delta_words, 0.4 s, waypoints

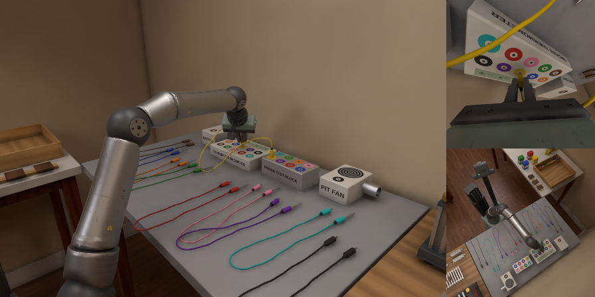R 57 389 1070, 13 81 58, -97 0 22, 12. Base. Camera 469, -1 37 93, 100 3 0

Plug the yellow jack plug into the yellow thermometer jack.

R down 20 away 1 tipnear 1 close 12 B500500500
